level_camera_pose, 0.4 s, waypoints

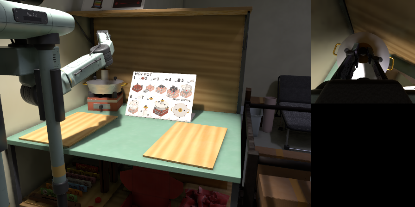R -348 178 1744, -12 77 63, 98 0 18, 21. Base. Camera 1242, 0 25 97, 100 -1 0
R413545686488577563598500518021 B500500500

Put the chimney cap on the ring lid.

R413545686489577563598500518038
